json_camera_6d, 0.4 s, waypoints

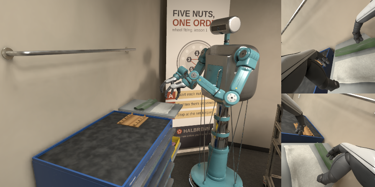R 217 -12 1522, -17 98 8, -98 -16 -15, 64, tips 15 7 125, 22 86 126, 4 86 125. L 229 27 1366, -22 90 37, 97 18 15, 64, tips 15 -7 125, 21 -86 126, 4 -87 125. Base. Camera 1439, -1 -97 -24
{"right": {"position": [0.217, -0.012, 1.522], "rotation": [0.133, 0.100, -0.986, -0.976, -0.162, -0.148], "gripper": 0.064, "thumb": [0.015, 0.007, 0.125], "index": [0.022, 0.086, 0.126], "middle": [0.004, 0.086, 0.125]}, "left": {"position": [0.229, 0.027, 1.366], "rotation": [-0.063, -0.395, 0.917, 0.972, 0.182, 0.145], "gripper": 0.064, "thumb": [0.015, -0.007, 0.125], "index": [0.021, -0.086, 0.126], "middle": [0.004, -0.087, 0.125]}, "base": [0.000, 0.000, 0.000]}

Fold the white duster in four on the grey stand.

{"right": {"position": [0.176, 0.006, 1.510], "rotation": [0.495, -0.067, -0.866, -0.868, -0.001, -0.496], "gripper": 0.064, "thumb": [0.015, 0.007, 0.124], "index": [0.022, 0.086, 0.126], "middle": [0.004, 0.086, 0.125]}, "left": {"position": [0.234, 0.033, 1.401], "rotation": [-0.439, -0.474, 0.763, 0.860, 0.023, 0.510], "gripper": 0.064, "thumb": [0.015, -0.007, 0.125], "index": [0.021, -0.086, 0.126], "middle": [0.004, -0.087, 0.126]}, "base": [0.000, 0.000, 0.000]}
